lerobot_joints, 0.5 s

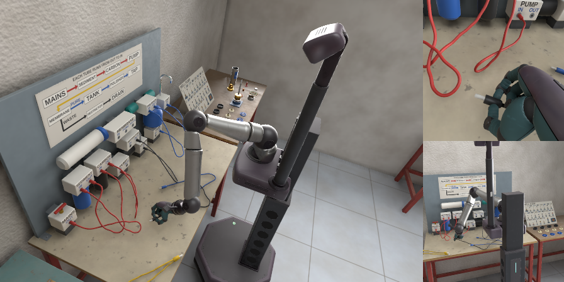R joints -32 76 35 100 59 -67 8, 411 385 52, 25 38 -89, 84 -54 0, 0, tips 18 38 105, 18 60 106, 7 45 63, -10 42 56, -22 42 51. Torso joints 779. Base. Camera 44 1063 1161, 19 -76 -62, -93 -35 14
{"j1.pos": -32.0, "j2.pos": 75.7, "j3.pos": 34.6, "j4.pos": 99.6, "j5.pos": 59.3, "j6.pos": -66.9, "j7.pos": 8.3, "grip.pos": 0, "thumb_x.pos": 18.0, "thumb_y.pos": 37.6, "thumb_z.pos": 104.6, "index_x.pos": 18.3, "index_y.pos": 60.1, "index_z.pos": 106.1, "middle_x.pos": 6.7, "middle_y.pos": 44.8, "middle_z.pos": 62.7, "ring_x.pos": -10.3, "ring_y.pos": 41.6, "ring_z.pos": 56.4, "little_x.pos": -21.8, "little_y.pos": 41.7, "little_z.pos": 51.1, "t1.pos": 778.6, "forward.pos": 0.0, "left.pos": 0.0, "turn_left.pos": 0.0}

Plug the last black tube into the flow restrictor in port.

{"j1.pos": -34.1, "j2.pos": 61.5, "j3.pos": 45.3, "j4.pos": 102.6, "j5.pos": 74.3, "j6.pos": -71.5, "j7.pos": -3.5, "grip.pos": 0, "thumb_x.pos": 19.2, "thumb_y.pos": 50.4, "thumb_z.pos": 96.8, "index_x.pos": 20.4, "index_y.pos": 47.4, "index_z.pos": 99.0, "middle_x.pos": 6.7, "middle_y.pos": 44.9, "middle_z.pos": 62.6, "ring_x.pos": -10.2, "ring_y.pos": 43.5, "ring_z.pos": 55.6, "little_x.pos": -21.1, "little_y.pos": 41.1, "little_z.pos": 51.9, "t1.pos": 778.9, "forward.pos": 0.2, "left.pos": 0.0, "turn_left.pos": 0.0}
